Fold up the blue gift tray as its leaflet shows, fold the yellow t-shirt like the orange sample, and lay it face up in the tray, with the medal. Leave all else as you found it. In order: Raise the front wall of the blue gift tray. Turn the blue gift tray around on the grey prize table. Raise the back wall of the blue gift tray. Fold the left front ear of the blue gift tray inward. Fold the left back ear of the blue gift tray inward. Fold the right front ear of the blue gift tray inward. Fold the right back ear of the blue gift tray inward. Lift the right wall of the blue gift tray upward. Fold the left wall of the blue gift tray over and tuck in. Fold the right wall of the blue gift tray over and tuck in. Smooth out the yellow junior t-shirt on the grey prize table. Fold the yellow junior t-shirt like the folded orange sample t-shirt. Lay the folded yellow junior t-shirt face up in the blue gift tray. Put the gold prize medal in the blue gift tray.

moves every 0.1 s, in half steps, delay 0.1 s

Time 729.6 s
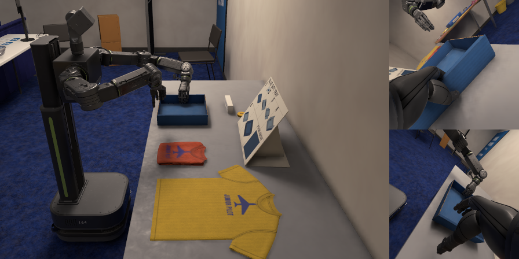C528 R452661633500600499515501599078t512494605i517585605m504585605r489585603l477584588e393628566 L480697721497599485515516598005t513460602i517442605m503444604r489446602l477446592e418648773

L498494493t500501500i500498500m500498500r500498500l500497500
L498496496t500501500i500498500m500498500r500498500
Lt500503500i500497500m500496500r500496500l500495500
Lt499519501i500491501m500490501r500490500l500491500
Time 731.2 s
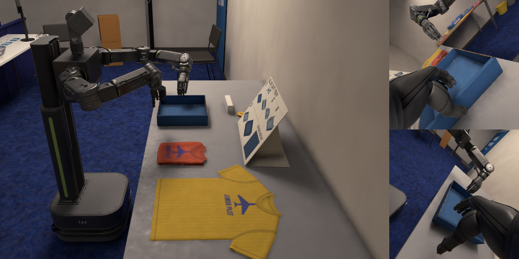C528 R452661633500600500515501599078t512494605i517585605m504585605r489585603l477584588e392628566 L479681719497599485515516598051t513492605i517429605m504429605r489429602l477427592e418641776

L449444515508500499500
Re503498503 L438452516511500499500e468462548
R496498502 L433454518513500497500e463450547
L433456518513502497500e465454542
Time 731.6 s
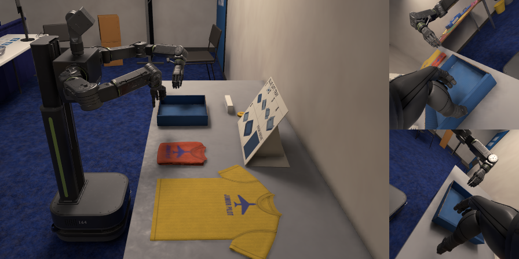C528 R452661633500600500515501599078t512494605i517585605m504585605r489585603l477584588e392628566 L470671722499599490515510598051t513492605i517429605m504429605r489429602l477427592e413635783

L433456518511502499500e462458539
L433456518511500499500e468468533
L438460516511500499500
L454470511508500499500
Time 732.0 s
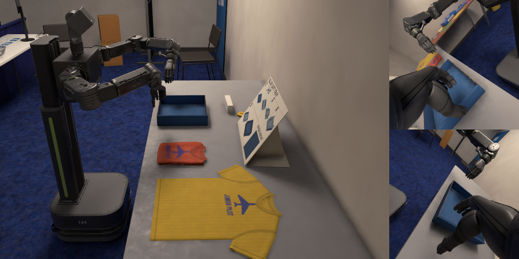C528 R452661633500600500515501599078t512494605i517585605m504585605r489585603l477584588e392627566 L459664725500600497515503599051t513492605i517429605m504429605r489429602l477427592e406627791

hold
hold
hold
hold
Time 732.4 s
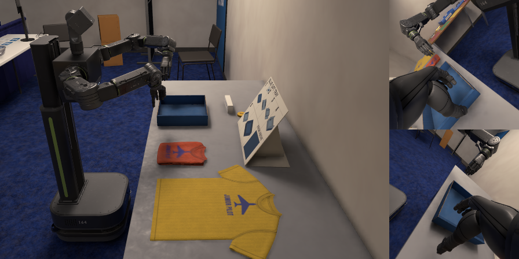C528 R452661633500600499515501599078t512494605i517585605m504585605r489585603l477584588e392627566 L455661726501600500515500599051t513492605i517429605m504429605r489429602l477427592e403625794

hold
B502498498
B505493495
B510488492
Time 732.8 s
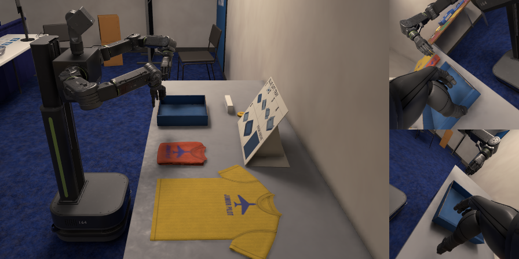C528 R452661633500600499516501599078t512494605i517585605m504585605r489585603l477584588e392627566 L455661725501600500516500599051t513492605i517429605m504429605r489429602l477427592e403625793

B514483489
B517479486
B521474483
B525469480
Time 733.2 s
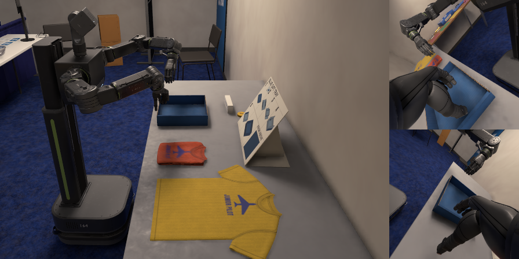C528 R458661618500600499520501598078t512494605i517585605m504585605r489585603l477584588e395627554 L465661711500600500520500598051t513492605i517429605m504429605r489429602l477427592e416625780

B528465477
B530461474
B533457472
B536454470
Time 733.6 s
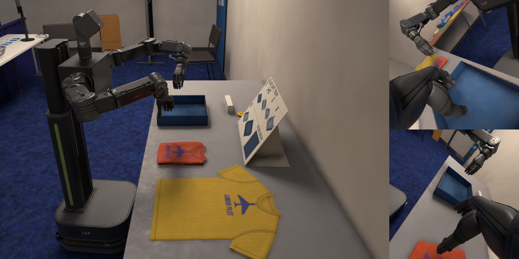C528 R464661597500600499526501597078t512494605i517585605m504585605r489585603l477584588e397627539 L478661688500600500526500596051t513492605i517429605m504429605r489429602l477427592e430625764

B538451468
B540449466
B542446464
B543444463
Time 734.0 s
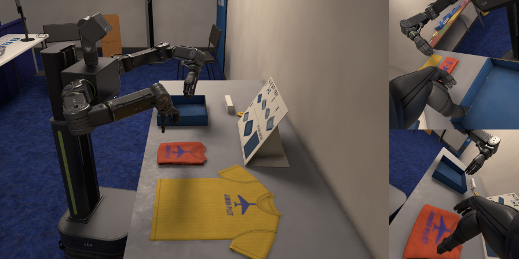C528 R472661563500600499535501594078t512494605i517585605m504585605r489585603l477584588e399627513 L494661653500600500536500593051t513492605i517429605m504429605r489429602l477427592e454625734

B544442463
B545442462
B545441461
B545441461
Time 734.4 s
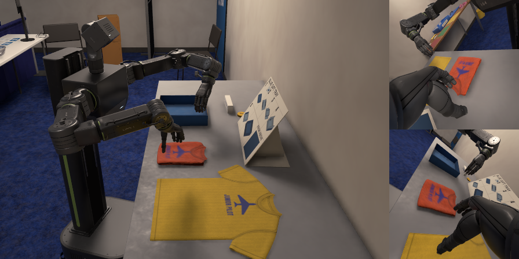C528 R476661523500600500546501589078t512494605i517585605m504585605r489585603l477584588e398627482 L508661610500600500546500589051t513492605i517429605m504429605r489429602l477427592e477625696

B545441462
B545442462
B544443463
B543445464
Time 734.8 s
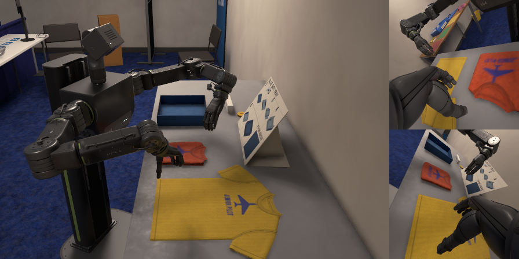C528 R475661483499600500556501583078t512494605i517585605m504585605r489585603l477584588e394627451 L517661565500600500556500583051t513492605i517429605m504429605r489429602l477427592e496625654

B541447465
B539450467
B537452469
L497498503500500500500 B535455471
